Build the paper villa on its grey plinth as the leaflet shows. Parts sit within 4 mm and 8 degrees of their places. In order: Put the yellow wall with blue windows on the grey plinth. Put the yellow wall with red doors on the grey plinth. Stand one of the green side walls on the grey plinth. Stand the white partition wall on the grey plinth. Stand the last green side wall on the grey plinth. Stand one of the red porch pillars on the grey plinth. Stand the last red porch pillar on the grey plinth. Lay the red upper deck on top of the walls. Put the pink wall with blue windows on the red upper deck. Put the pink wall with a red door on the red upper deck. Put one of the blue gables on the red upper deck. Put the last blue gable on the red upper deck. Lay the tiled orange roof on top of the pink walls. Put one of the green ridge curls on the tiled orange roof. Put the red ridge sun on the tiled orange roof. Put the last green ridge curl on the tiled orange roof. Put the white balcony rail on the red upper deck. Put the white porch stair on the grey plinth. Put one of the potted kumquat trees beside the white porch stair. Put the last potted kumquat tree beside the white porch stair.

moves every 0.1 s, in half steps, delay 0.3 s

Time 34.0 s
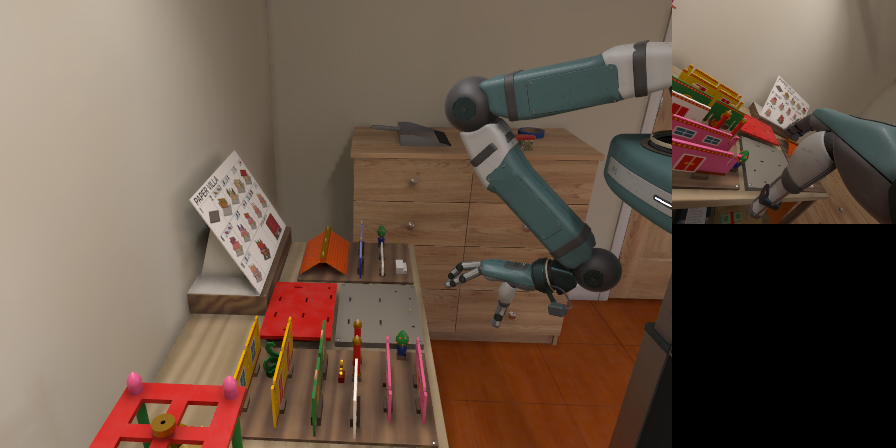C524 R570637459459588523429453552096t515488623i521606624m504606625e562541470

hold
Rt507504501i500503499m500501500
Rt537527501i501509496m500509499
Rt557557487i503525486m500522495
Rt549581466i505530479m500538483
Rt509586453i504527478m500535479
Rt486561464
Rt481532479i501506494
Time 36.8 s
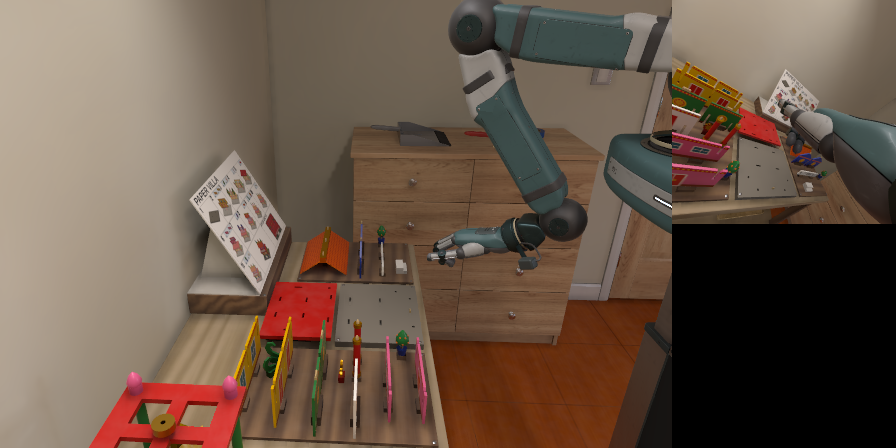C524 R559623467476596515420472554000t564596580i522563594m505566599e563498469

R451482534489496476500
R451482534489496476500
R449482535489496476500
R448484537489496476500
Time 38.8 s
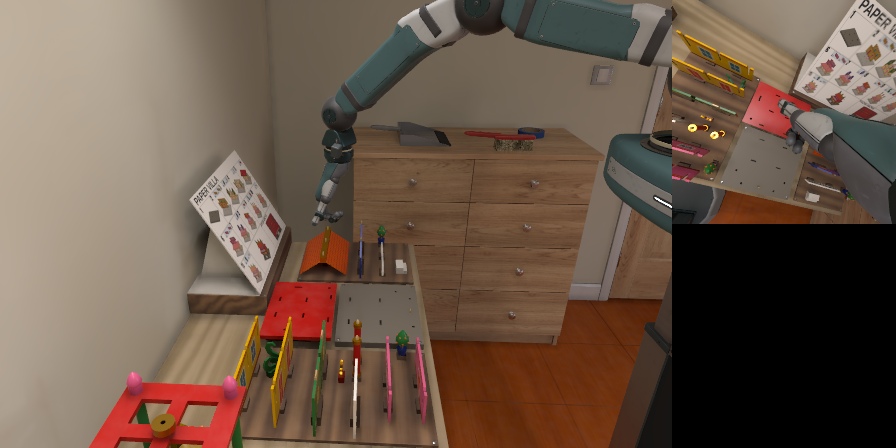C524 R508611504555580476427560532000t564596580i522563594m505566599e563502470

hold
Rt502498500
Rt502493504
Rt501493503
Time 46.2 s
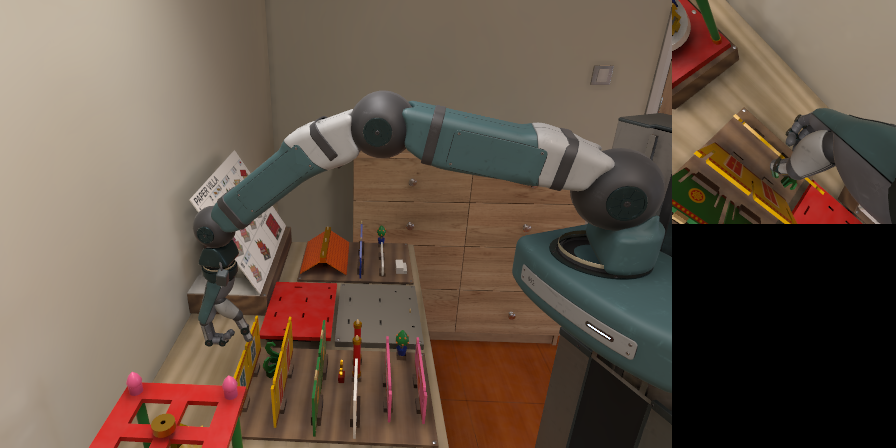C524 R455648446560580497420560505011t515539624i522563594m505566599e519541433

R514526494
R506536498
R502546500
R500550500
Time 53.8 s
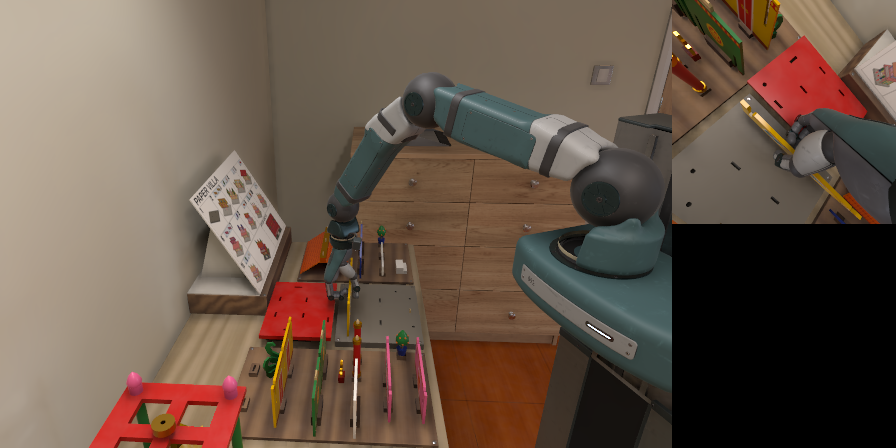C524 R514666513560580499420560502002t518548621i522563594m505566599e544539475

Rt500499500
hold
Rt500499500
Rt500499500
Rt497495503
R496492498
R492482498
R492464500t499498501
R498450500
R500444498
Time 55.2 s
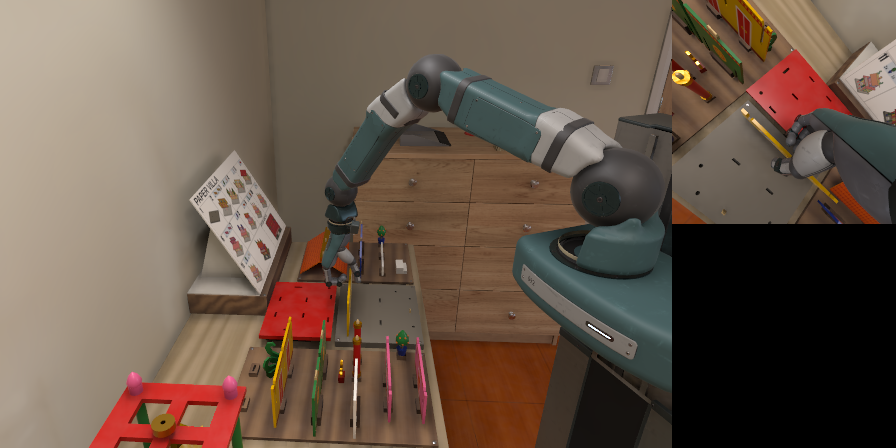C524 R512653513560580500420560502009t515541624i522563594m505566599e546529472

R451474429
R447480421498502498500
R447486419
R451492415500502500500
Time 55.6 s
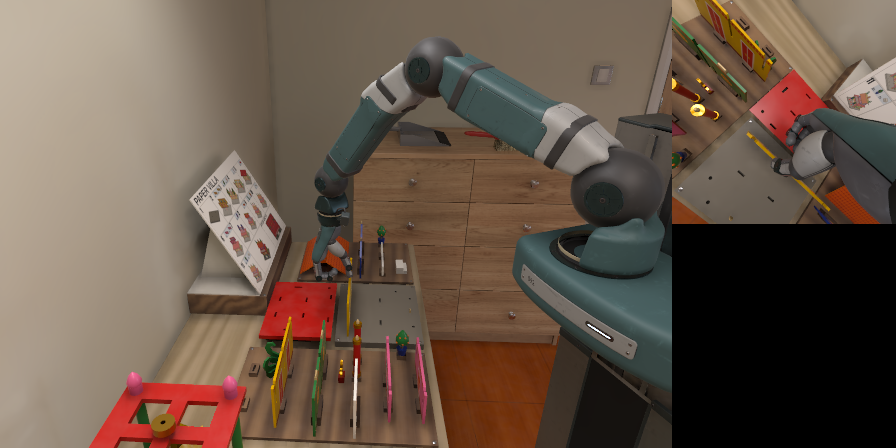C524 R502645499560580499420560502009t515540624i522563594m505566599e542523464

R453494413
R455496411500502500500
R457498411
R459502411500502500500
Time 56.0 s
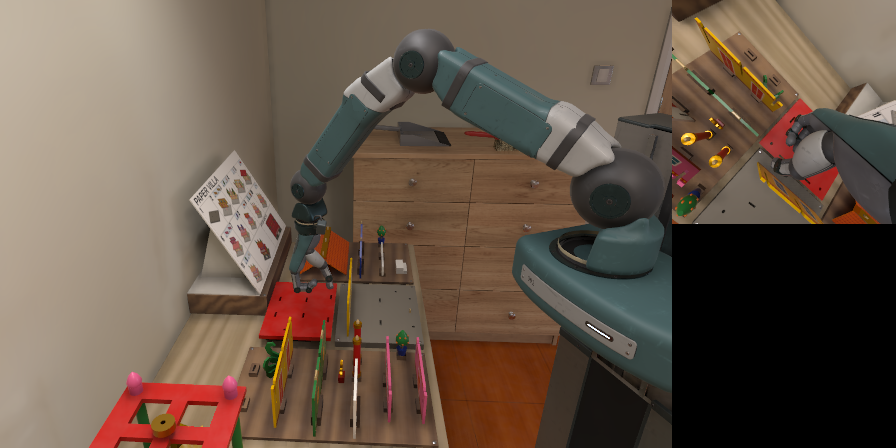C524 R492644480560580498420560503009t515540624i522563594m505566599e536520454

R461504411
R465508411500502500500
R469512412
R475518424500502498500
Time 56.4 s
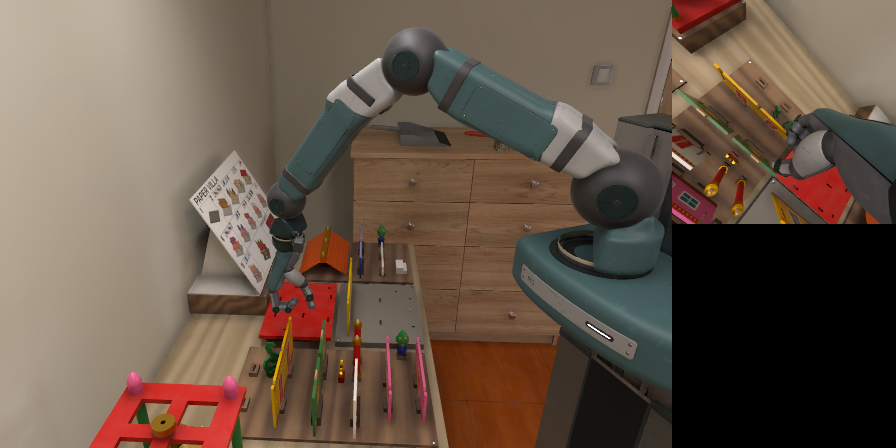C524 R484644463560580497420560504009t515540624i522563594m505566599e531520443

R481522442
R487522464
R494518482
R498510492
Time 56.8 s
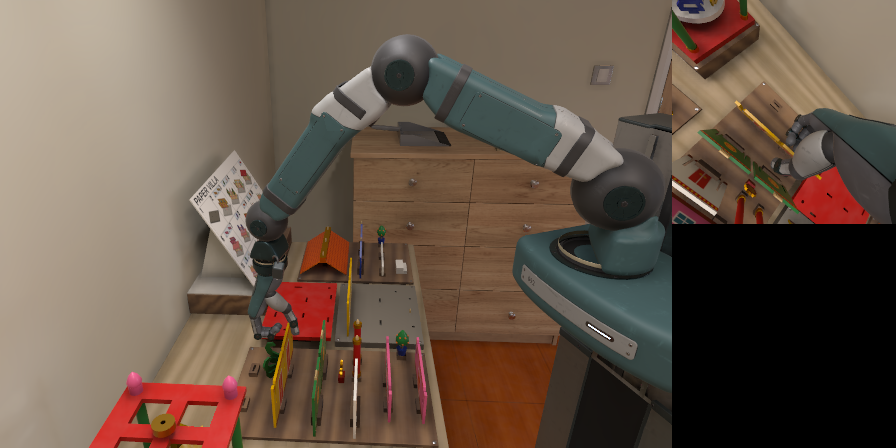C524 R478648446561579497421561504009t515540624i522563594m505566599e526523434

R500504498
hold
hold
R500512502
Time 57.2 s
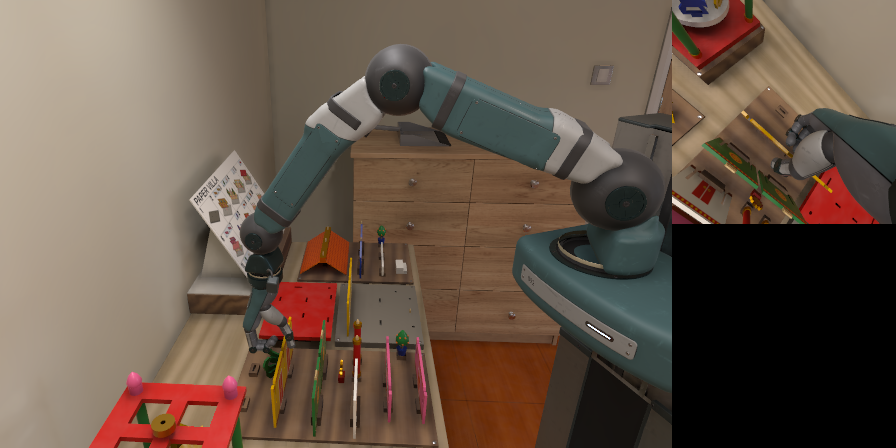C524 R477650444561579496421561504009t515540624i522563594m505566599e525525433

R500528502
R500542502500502502500
R500550500
R500552500
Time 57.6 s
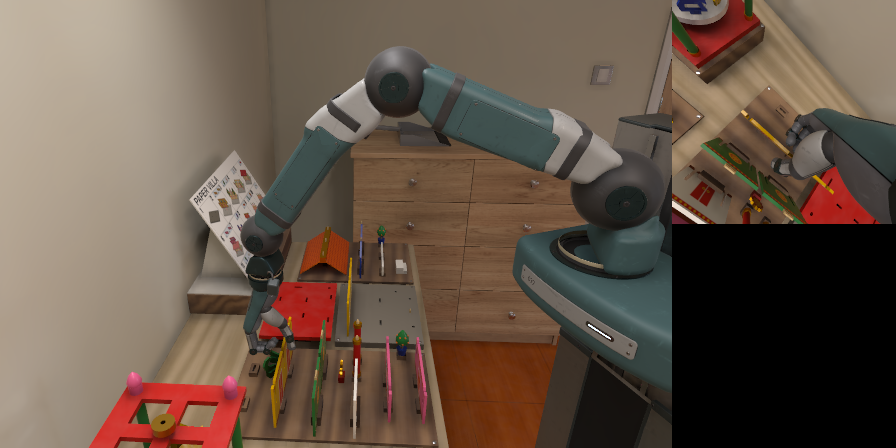C524 R477653444561579496421561504009t515540624i522563594m505566599e524527434

R500548500
R502530502500496500500
R504512502500494500500
R506504500500494502500
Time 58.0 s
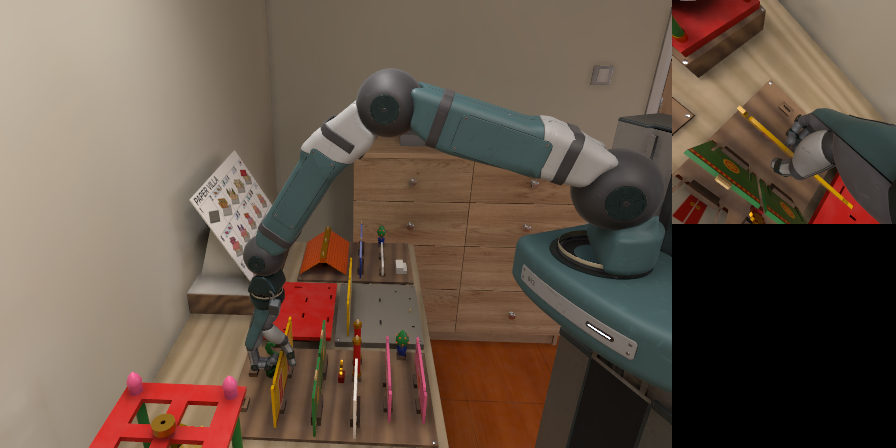C524 R477664444560580496420560505009t515540624i522563594m505566599e521535434

R506502500500494502500
R504500500500496500500
hold
hold
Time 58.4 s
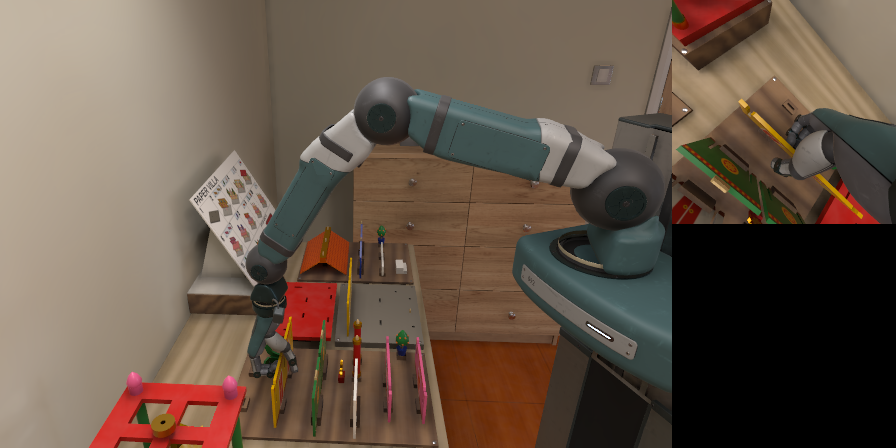C524 R478666444560580499420560502009t515540624i522563594m505566599e521536434

Rt503514495
Rt504519492
hold
Rt502511494
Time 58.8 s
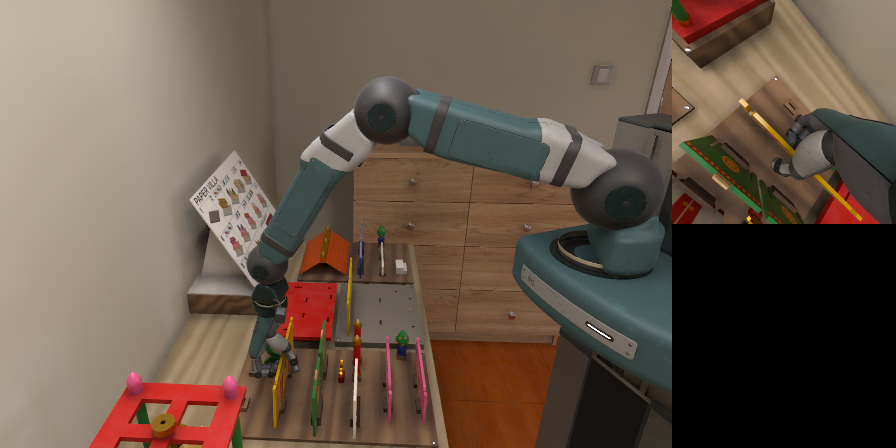C524 R478666444560580499420560501006t516543623i522563594m505566599e521536434

Rt501508495
Rt501508495
hold
hold
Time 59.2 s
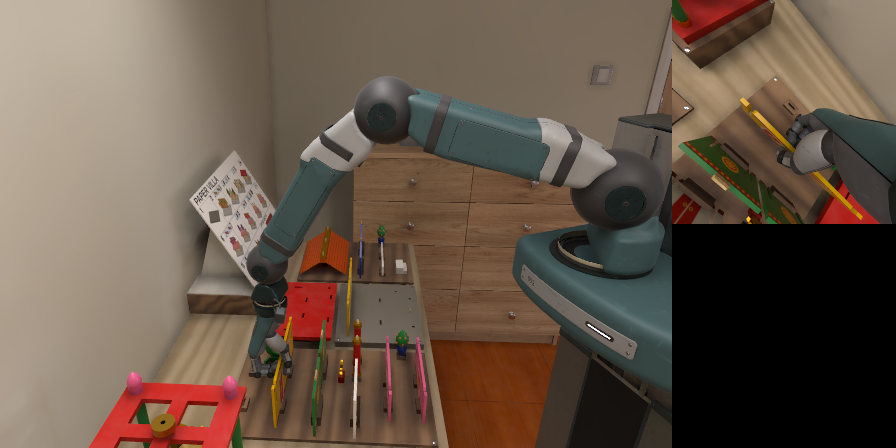C524 R478666444560580499420560501000t518557617i522564594m505567599e521536434

hold
R500490500t501506496
R500478500
R500462500
R500450500
R500436500
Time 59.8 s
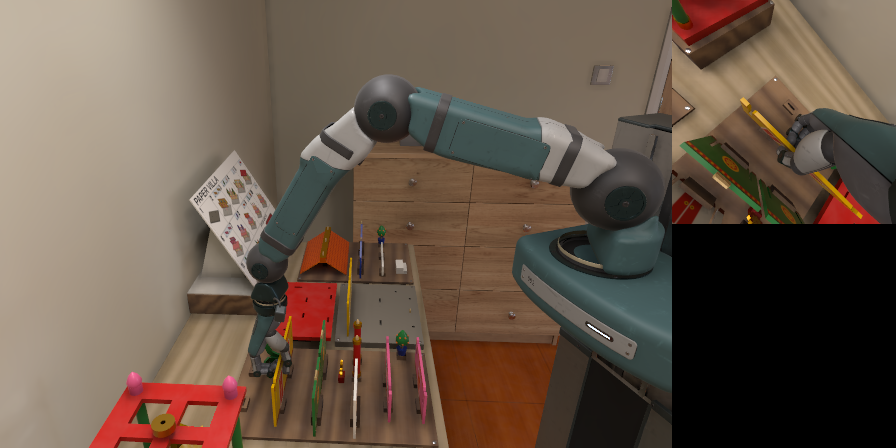C524 R478664444560580499420560501000t518557616i522564594m505567599e522534434

R502426502
R508428516
R516436532t501507496
R529446554500498498500
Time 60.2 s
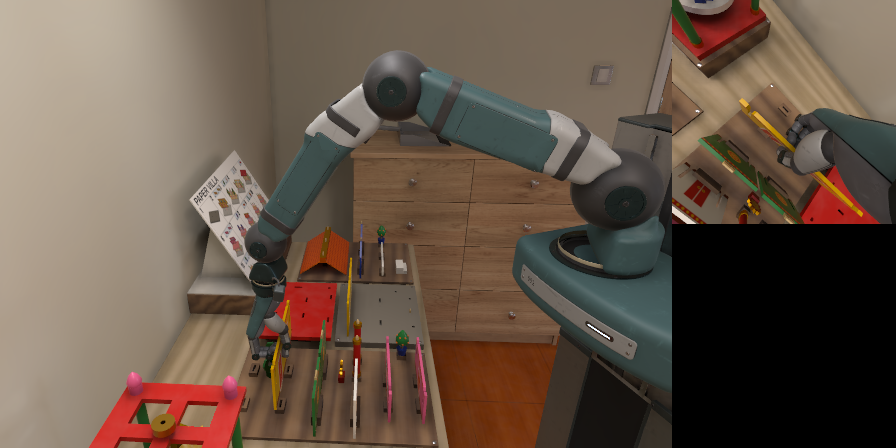C524 R478650444560580499420560501000t518557616i522564594m505567599e526523433

R541454571
R549466581
R553476585
R555484585
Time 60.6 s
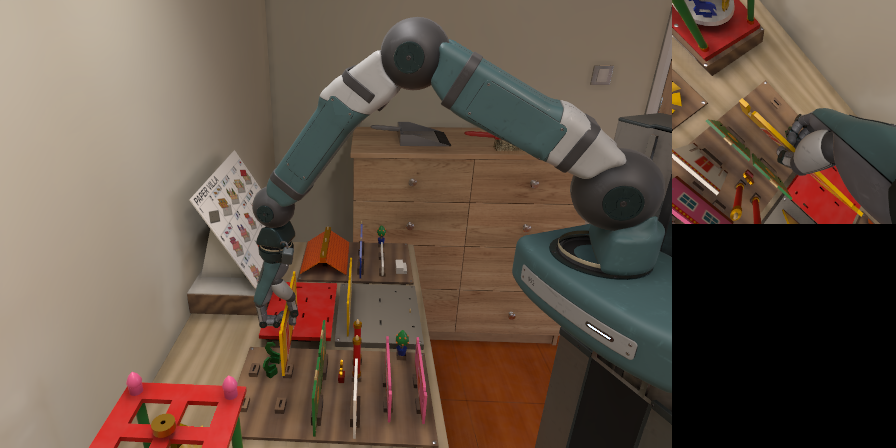C524 R484638455560580500420560501000t518557616i522564594m505567599e533514438

R559490583
R563494583
R565500581
R567506577
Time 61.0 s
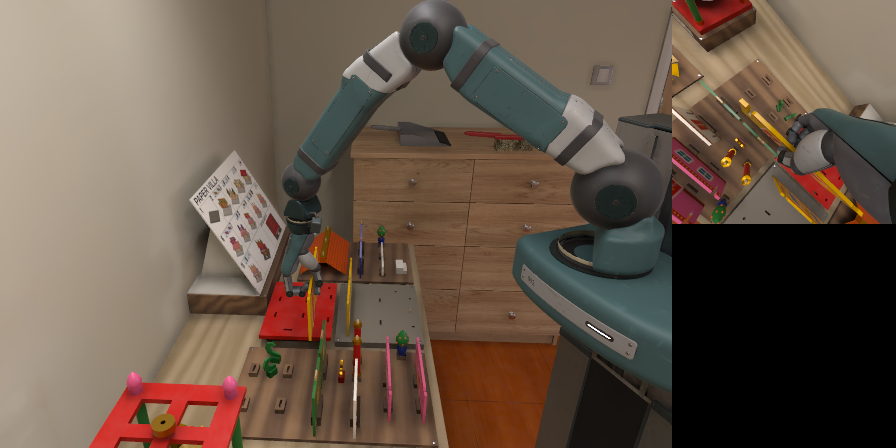C524 R497634474560580500420560501000t518557616i522564594m505567599e540510448

R567512575
R569518573
R571524571
R571532567
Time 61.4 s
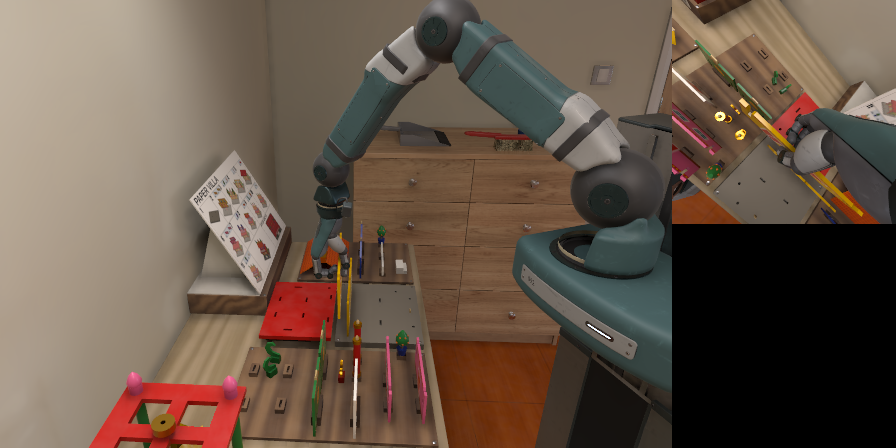C524 R511635491560580500420560501000t518557616i522564594m505567599e547509458

R569540561500500500500
R561554551
R549562541
R528564526
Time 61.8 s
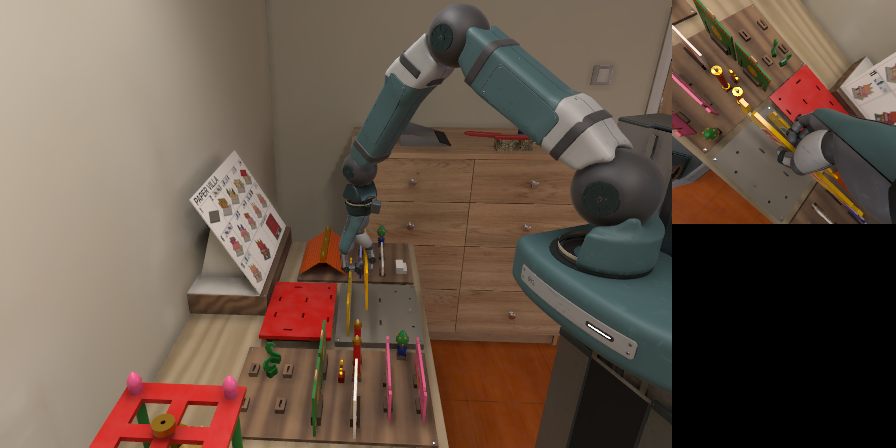C524 R529644507560580499420560501000t518557616i522564594m505567599e554513468

R514562510
R504548504
R502532500
R500514500
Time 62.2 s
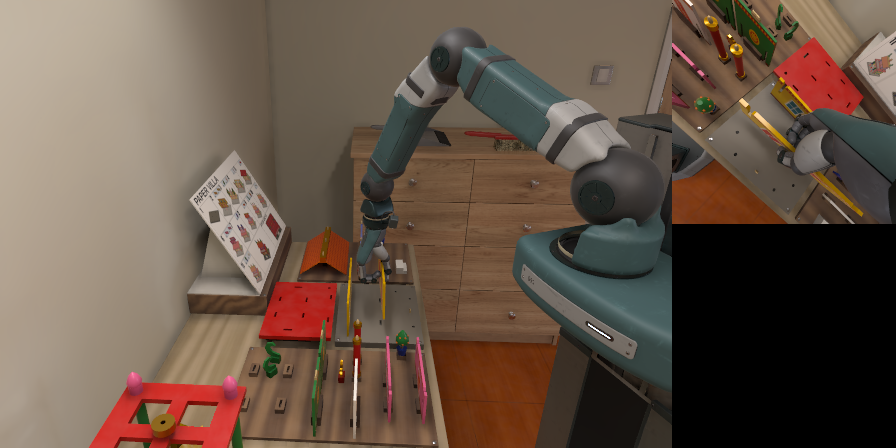C524 R534656512560580499420560500000t518557616i522564594m505567599e555524476

hold
hold
hold
hold
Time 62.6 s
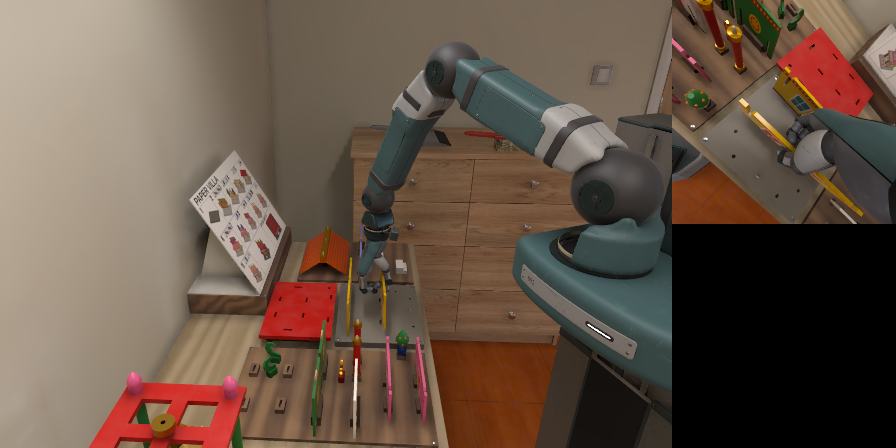C524 R534660512560580499420560500000t518557616i522564594m505567599e554527477

R498508500500502500500
R496516500500504500500
R496518498502504500500
R496516498502504502500
R498512500
R500510500
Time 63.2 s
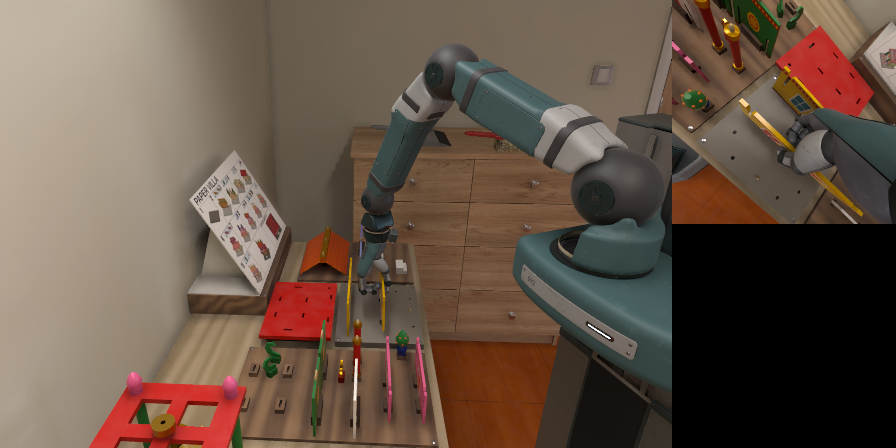C524 R534663512560580498420560502000t518557616i522564594m505567599e553529478

hold
R500502500
hold
hold
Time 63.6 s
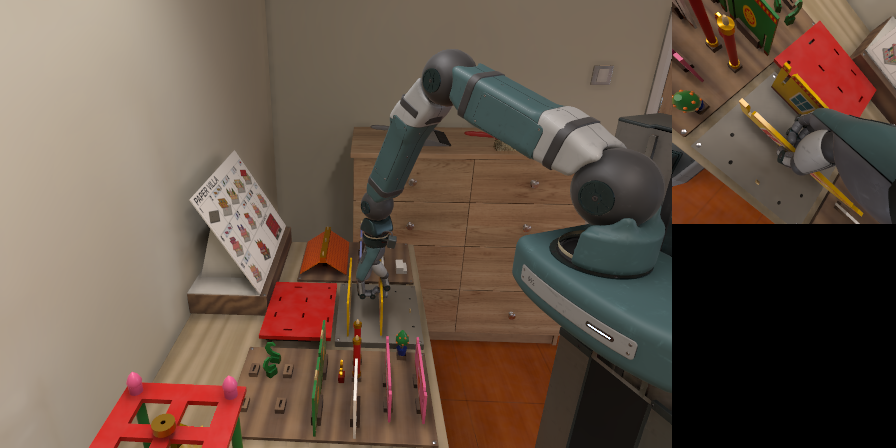C524 R533665512560580498420560504000t518557616i522564594m505567599e553531478

R502504500t501500500
R502508502
R500508502
hold
hold
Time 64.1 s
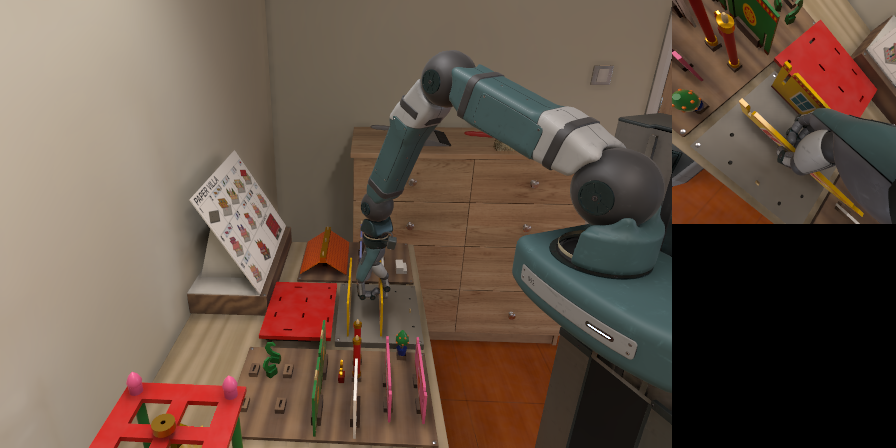C524 R534666512560580498420560504000t519556617i522564594m505567599e553531479

hold
Rt500496502
hold
Rt500496502
Rt500496502
Rt500496502
